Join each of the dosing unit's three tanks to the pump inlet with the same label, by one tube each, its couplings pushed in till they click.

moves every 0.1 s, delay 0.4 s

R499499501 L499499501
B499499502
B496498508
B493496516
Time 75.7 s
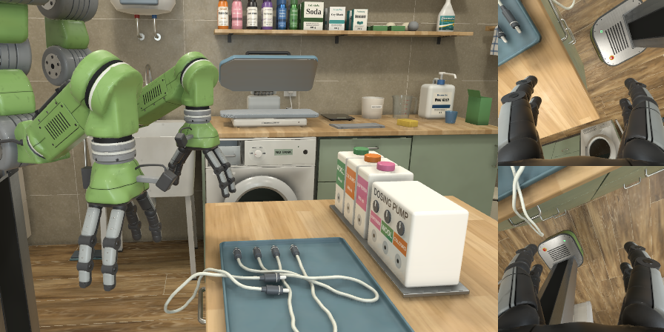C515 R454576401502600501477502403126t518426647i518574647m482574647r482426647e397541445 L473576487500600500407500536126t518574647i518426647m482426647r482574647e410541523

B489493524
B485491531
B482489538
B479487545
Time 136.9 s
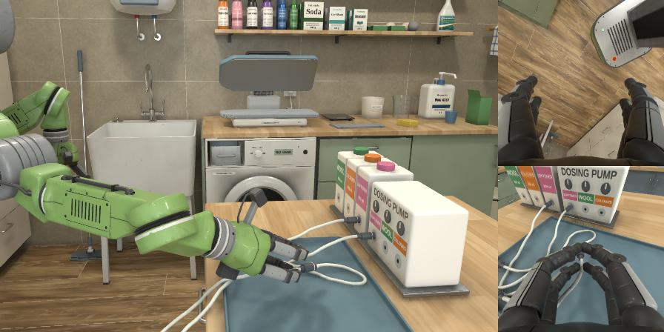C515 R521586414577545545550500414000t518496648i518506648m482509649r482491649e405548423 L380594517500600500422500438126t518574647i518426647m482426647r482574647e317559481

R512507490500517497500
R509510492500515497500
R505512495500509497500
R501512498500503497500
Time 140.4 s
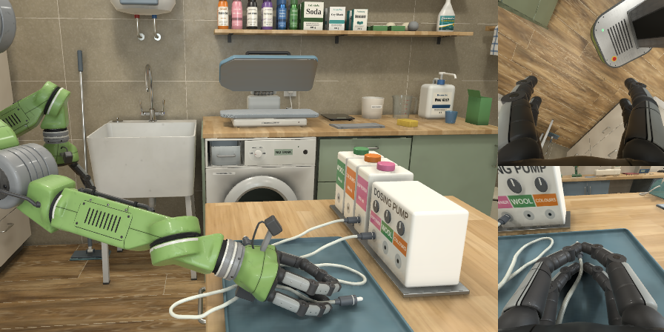C515 R532594404593536502503500400000t518496648i518506648m482509649r482491649e403553427 L380594517500600500422500438126t518574647i518426647m482426647r482574647e317559481

Rt500490500m500511500r500488500
Rm500505500r500495500
R499500500i500502500m500501500
R500500500t500501500i500499500
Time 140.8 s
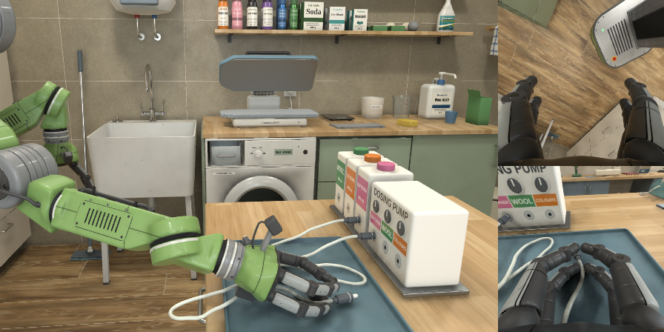C515 R532594404593536502503500400006t518488647i518510646m482513646r482488647e403553427 L380594517500600500422500438126t518574647i518426647m482426647r482574647e317559481

R503499499500499499500t500501500i500499500m500498500r500501500
R507499499
R511499500500499499500m500499500
R513499500500498499500
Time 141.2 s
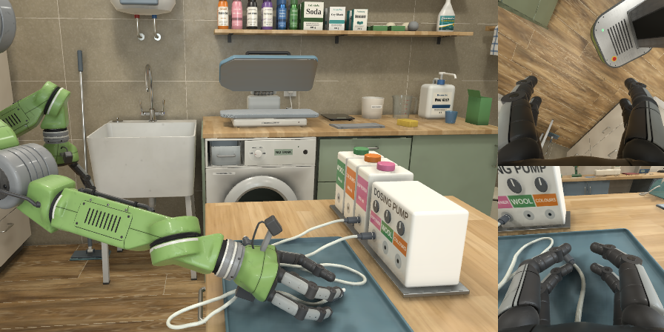C515 R532595404593536502503500400028t518478647i518522647m482523646r482478647e403553427 L380594517500600500422500438126t518574647i518426647m482426647r482574647e317559481

R512499500
R509499499500499500500
R504499500500499500500
hold
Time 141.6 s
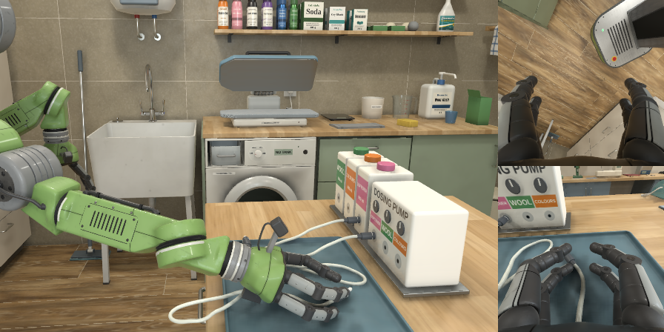C515 R535595404594535504504500400026t518479647i518521647m482521646r482479646e406553426 L380594517500600500422500438126t518574647i518426647m482426647r482574647e317559481

hold
hold
hold
R499494499t500498500i500501500m500502500r500498500
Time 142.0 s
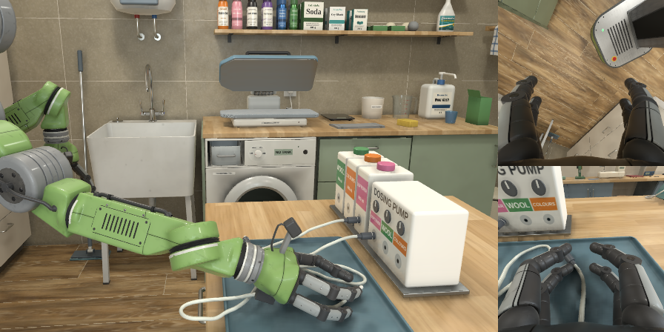C515 R540595405594535506506500400026t518479647i518521647m482521646r482479646e410554425 L380594517500600500422500438126t518574647i518426647m482426647r482574647e317559481

R499488499501499499500
R500483500500495499500m500501500r500499500
R501482501500491500500i500501500
R503487501500487500500
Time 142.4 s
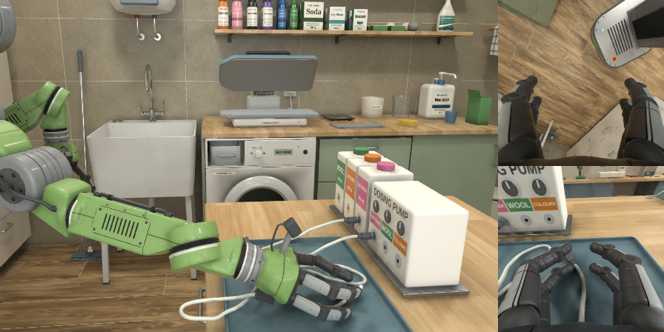C515 R539595405594535506506500400026t518479647i518521647m482521646r482479646e410554425 L380594517500600500422500438126t518574647i518426647m482426647r482574647e317559481

R503493502500484500500
R504494502500483500500
R503495502500483500500
R503495502500483500500
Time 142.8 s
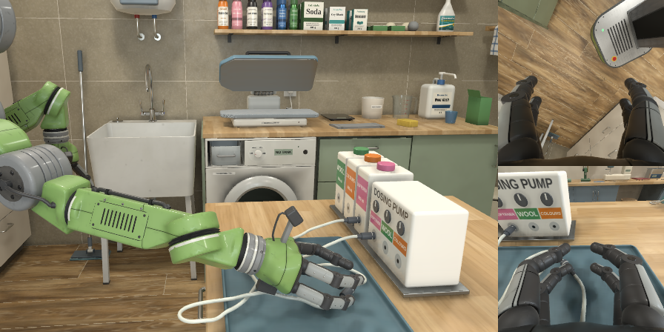C515 R540589405593534512513500401029t518477647i518522647m482522646r482478646e410552424 L380594517500600500422500438126t518574647i518426647m482426647r482574647e317559481

R503494502501483500500
R503494502500484500500
R502495501500487500500
R501496501500491501500
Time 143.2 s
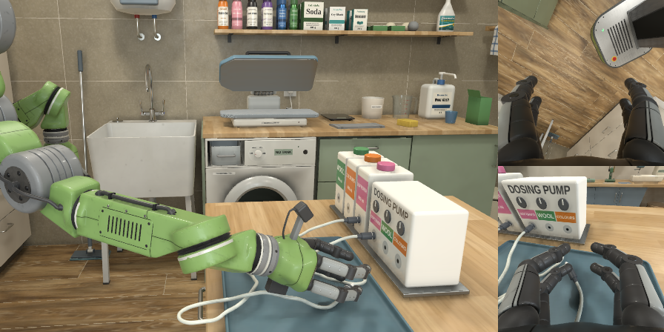C515 R542587407588534534536500407029t518477647i518523647m482522646r482478646e418551418 L380594517500600500422500438126t518574647i518426647m482426647r482574647e317559481

R500498501500494501500
R499498501500497500500
hold
hold
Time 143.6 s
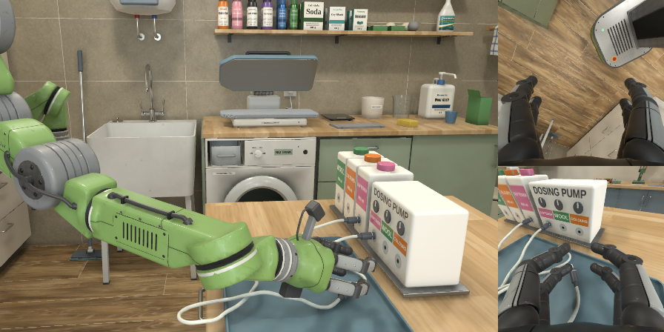C515 R543585409578534553556500417029t518477647i518523647m482522646r482478646e428547411 L380594517500600500422500438126t518574647i518426647m482426647r482574647e317559481

hold
R498502500500498500500t500501500i500498500m500499500r500501500
R498505500500495500500t500506498i500491497m500492497r500509497
R496510501500491500500t500502500i500498500m500498500r500502500
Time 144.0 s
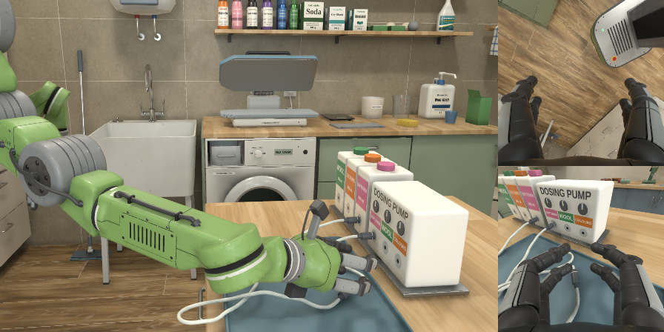C515 R543585409575534557561500420029t518477647i518523647m482522646r482478646e430545409 L380594517500600500422500438126t518574647i518426647m482426647r482574647e317559481

R495514502500487500500t500504499i500494498m500494499r500505499
R495515502500488500500t500509497i500486495m500487496r500513496
R496513501500491500500t500501500i500499500m500499500r500501500
R496511501500495500500t500496502i500506503m500506502r500495502
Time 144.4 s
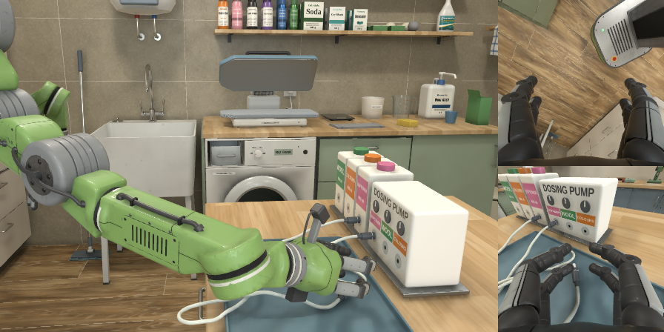C515 R543586409572534561565500424021t518481646i518518645m482519645r482482645e432544408 L380594517500600500422500438126t518574647i518426647m482426647r482574647e317559481

R497508501r500491503
hold
R498500500i500502500
hold
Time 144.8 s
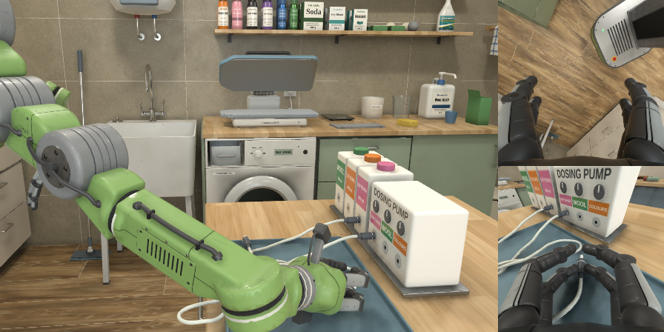C515 R541593410562534571576500435012t518485645i518512644m482513644r482487644e441539401 L380594517500600500422500438126t518574647i518426647m482426647r482574647e317559481

Rt500503500i500497500m500498501r500502501
Rt500505500i500495500m500496500r500504500
Rt500505500i500495500m500495500r500505500
Rt500505500i500495500m500494500r500506500
Rt500505500i500495500m500495500r500506500
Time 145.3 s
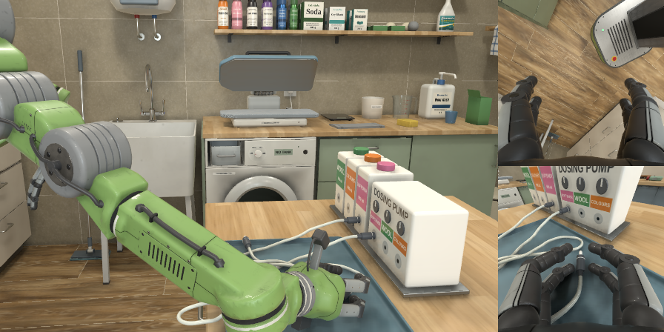C515 R541595411561534572576500435023t518480647i518519647m482519646r482481646e443538400 L380594517500600500422500438126t518574647i518426647m482426647r482574647e317559481

Rt500505500i500495500m500495500r500506500
Rt500505500i500495500m500499500r500502499
R499500501t500505500i500495500
Rt500505500i500495500
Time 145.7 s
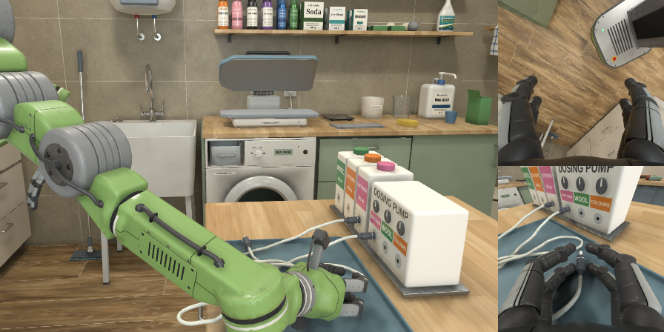C515 R541595410561534572576500435012t518486647i518514647m482515647r482484647e443538400 L380594517500600500422500438126t518574647i518426647m482426647r482574647e317559481

Rt500504498i500494497m500490497r500511497
Rt500509495i500485492m500481492r500520492
Rt500515491i500477486m500472486r500529486
Rt500516490i500476485m500471484r500530484
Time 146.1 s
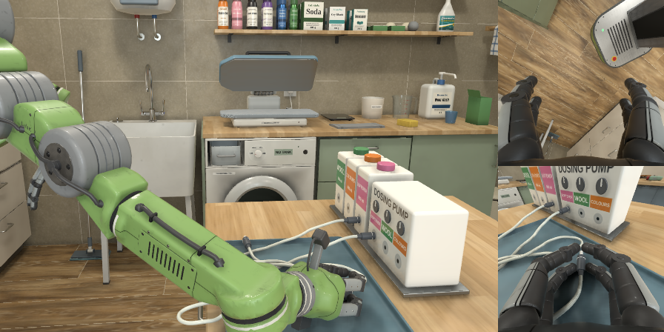C515 R541595411561534572576500435000t518493647i518508647m482514647r482485647e443538400 L380594517500600500422500438126t518574647i518426647m482426647r482574647e317559481

hold
hold
hold
R499494500
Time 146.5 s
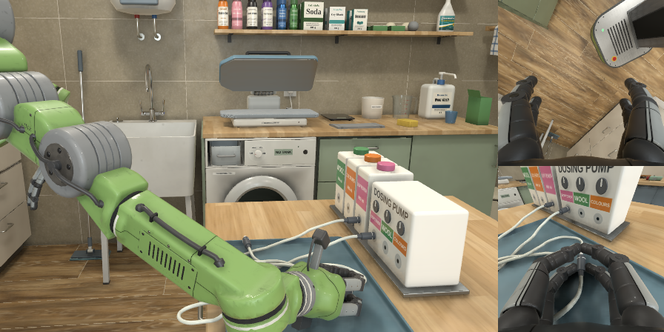C515 R541595411561534572576500435000t518495646i518505646m482512647r482487647e443538400 L380594517500600500422500438126t518574647i518426647m482426647r482574647e317559481

R499486500
R500475502500502500500e486507510
R500469505500506500500
R500476509500511500500
R502487512500516500500
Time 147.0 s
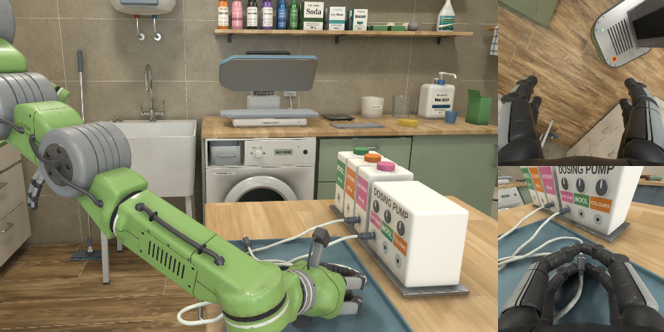C515 R541593411561534572576500435000t518495645i518505645m482512647r482488647e443538400 L380594517500600500422500438126t518574647i518426647m482426647r482574647e317559481

R504495513500518499500
R504498512500518499500
R504500512501519499500
R504501512501519499500
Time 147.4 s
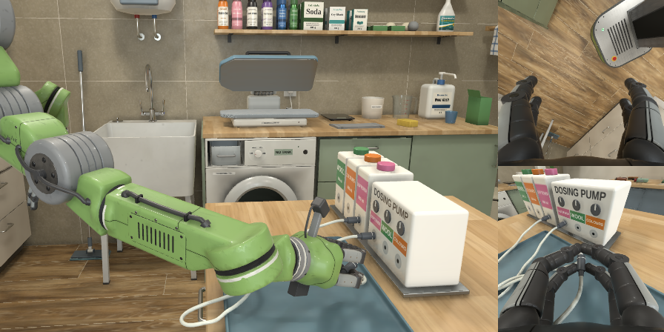C515 R542584413569535563568500426000t518495645i518505645m482512647r482488647e434543407 L380594517500600500422500438126t518574647i518426647m482426647r482574647e317558481

R504502512500519499500
R504503512500518500500
R503505512500517500500
R503506510500516499500
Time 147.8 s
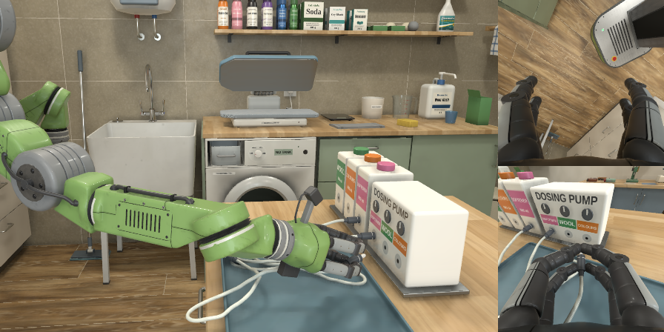C515 R545583418584535542545500411000t518495645i518505645m482512647r482488647e422550418 L380594517500600500422500438126t518574647i518426647m482426647r482574647e317558481

R502505507500511499500
R501503504500507500500
R499502502
hold
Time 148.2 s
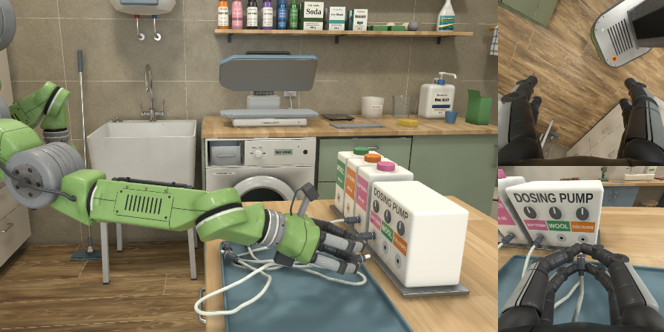C515 R547585422592535520521500402000t518495645i518505645m482512647r482488647e415552426 L380594517500600500422500438126t518574647i518426647m482426647r482574647e317558481

hold
R499499499
hold
hold
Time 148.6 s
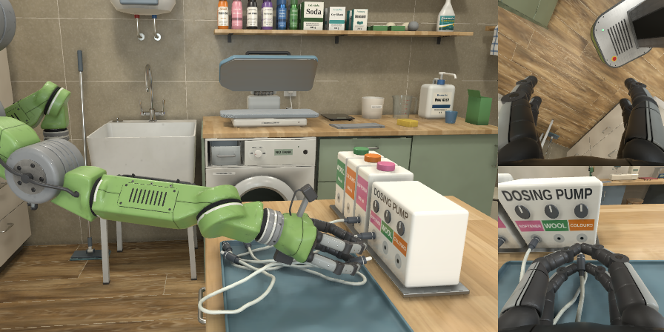C515 R548587424593535511512500401000t518495645i518505645m482512647r482488647e414551428 L380594517500600500422500438126t518574647i518426647m482426647r482574647e317558481

hold
hold
hold
hold
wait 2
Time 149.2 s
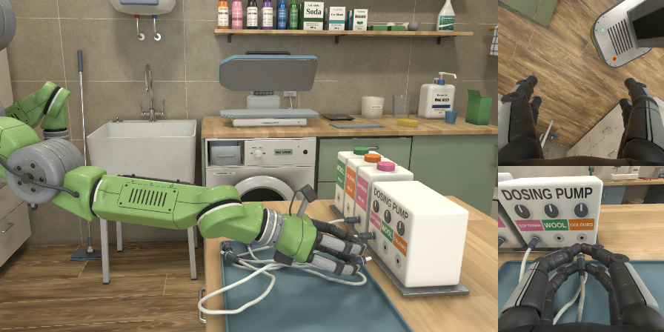C515 R548587424593535511512500401000t518495645i518505645m482512647r482488647e414551429 L380594517500600500422500438126t518574647i518426647m482426647r482574647e317558481

hold
hold
hold
hold
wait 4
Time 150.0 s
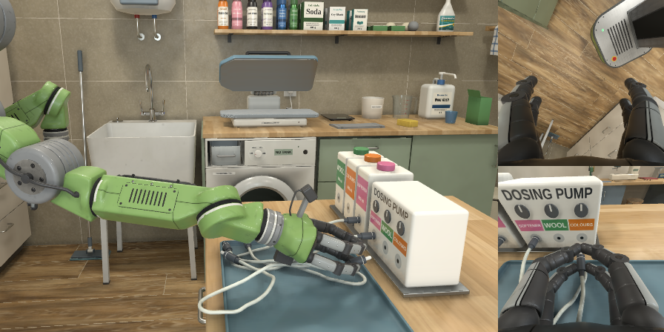C515 R548587424593535511512500401000t518495645i518505645m482512647r482488647e414551428 L380594517500600500422500438126t518574647i518426647m482426647r482574647e317558481

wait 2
R503498500500501502500
R507498500499502504500
R515498501499503509500
R520498502499504513500
R521496502499504512500
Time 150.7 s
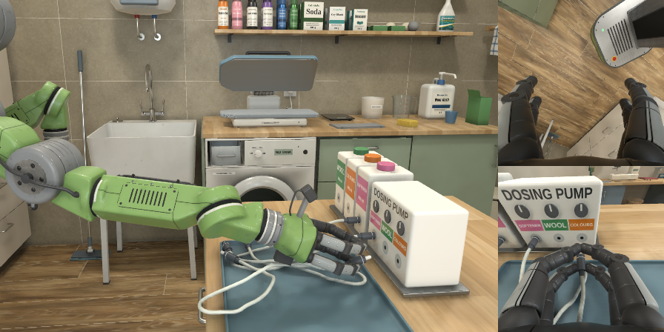C515 R548587424593535511512500401000t518495645i518505645m482512647r482488647e414551428 L380594517500600500422500438126t518574647i518426647m482426647r482574647e317558481

R517498501499504511500
R513497500e521489501
R509496500500501502500e513499500 Le501499500
R506499500e509501500
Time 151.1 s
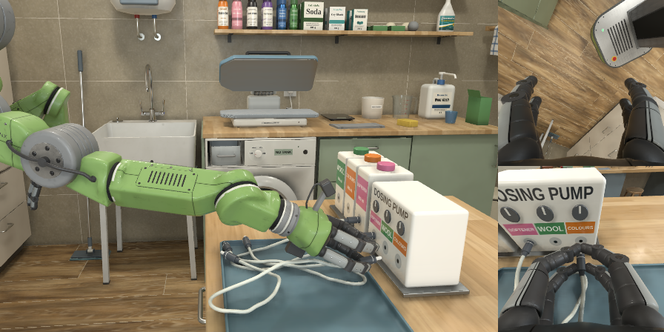C515 R554587424589546507508500400000t518495645i518505645m482512647r482488646e423542429 L380594517500600500422500438126t518574647i518426647m482426647r482574647e317558481

R505497500e508499500 Le501498500
Rr500528485
R503497500
hold
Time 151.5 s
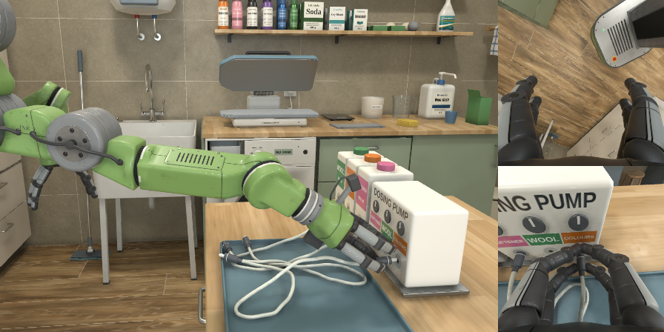C515 R560587425584554504505499400000t518495645i518505645m482512647r482488646e432537429 L380594517500600500422500438126t518574647i518426647m482426647r482574647e317558481

R503498500
hold
hold
R499498499
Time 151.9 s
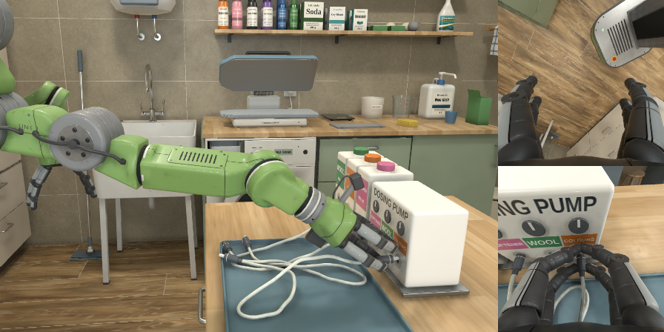C515 R561587425584555504505499400000t518495645i518505645m482512646r482488646e434537429 L379594517500600500422500438126t518574647i518426647m482426647r482574647e317558481

R496499499
R496503499
R496505499
R497502499
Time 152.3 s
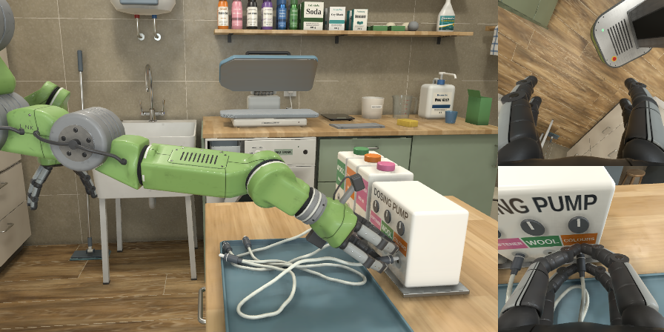C515 R561587425583555504505499400000t518495645i518505645m482512646r482488646e434537429 L380594517500600500422500438126t518574647i518426647m482426647r482574647e317558481

hold
hold
hold
hold
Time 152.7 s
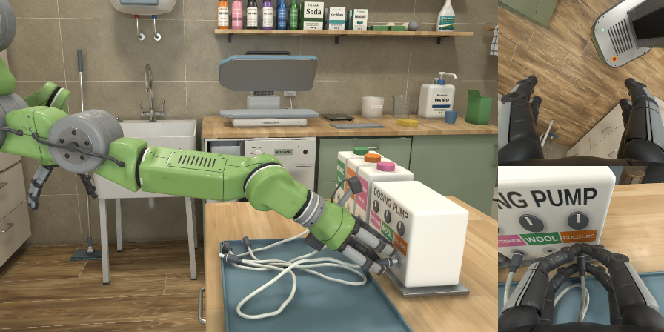C515 R560589425584554504505499400000t518495645i518505645m482512647r482489646e432538429 L380594517500600500422500438126t518574647i518426647m482426647r482574647e317558481

hold
R499499500t500513493i500480489m500482491r500517491
Rt500515492i500478487m500480489r500520490
Rt500502502i500498502m500500503r500499503
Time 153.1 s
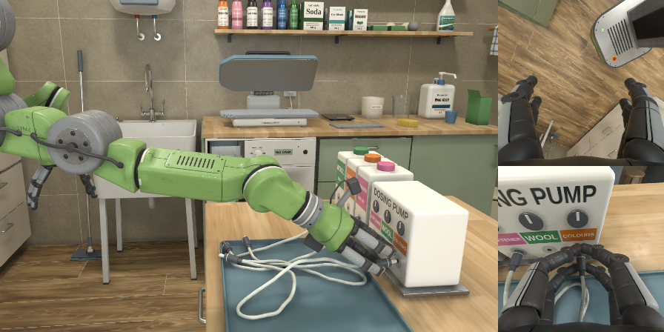C515 R560589425584554504505499400000t518495645i518505645m482512646r482489646e432538429 L380594517500600500422500438126t518574647i518426647m482426647r482574647e317558481

hold
Rt500502501i500498501m500498502r500502502
Rt500507496i500489495m500492496r500509496
Rt500506496i500491495m500492496r500508496
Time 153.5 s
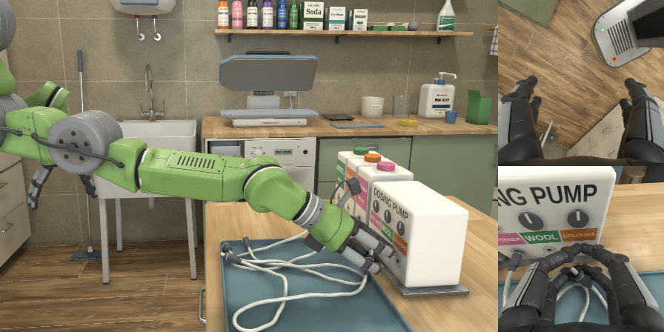C515 R560589425584554504505499400000t518495645i518505645m482505644r482495644e432538429 L380594517500600500422500438126t518574647i518426647m482426647r482574647e317558481

Rt500510495i500486493m500487494r500513494
Rt500521488i500471482m500472483r500528483
R498499499m500472483
R494499499t500519489i500472483m500473484r500526484
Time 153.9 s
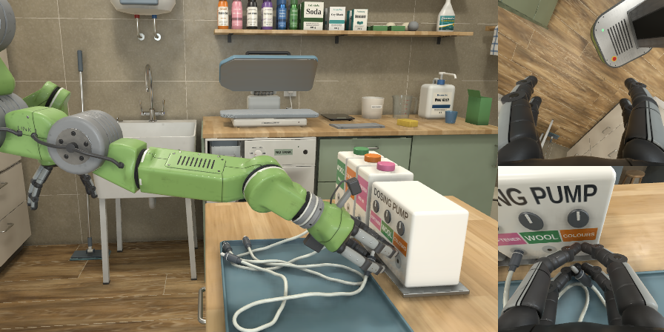C515 R560589425584554504505499400000t518494648i518507648m482506647r482494647e432538429 L380594517500600500422500438126t518574647i518426647m482426647r482574647e317558481

R490498499t500519489i500471482r500527484
R485498498
R482499496501500501500
R480500494501498501500
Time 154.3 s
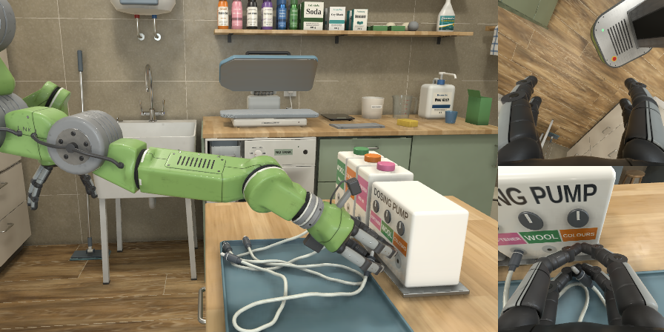C515 R560589425584554504505499400000t518496646i518506647m482505646r482495646e432538429 L380594517500600500422500438126t518574647i518426647m482426647r482574647e317558481

R481499491500497500500
R480500488500496500500
R480500485500495500500
R480501485500494500500
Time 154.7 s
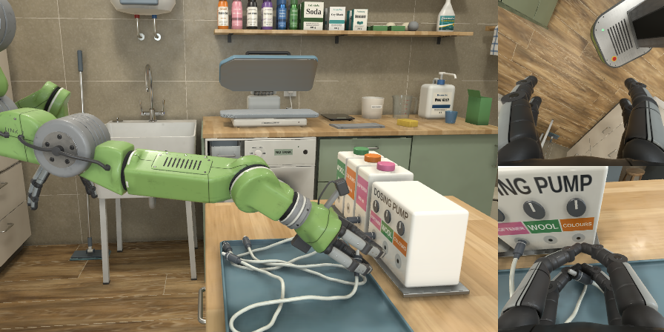C515 R554589424583555504505500400000t518496646i518506647m482505646r482495646e427539429 L380594517500600500422500438126t518574647i518426647m482426647r482574647e317558481

R482500485500495500500t500521489i500470482m500473484
R486503489500496500500t500519489i500471483
R491505493t500518490i500472484m500474485r500526485
R495504497501499500500t500508494i500484490m500485491r500514491
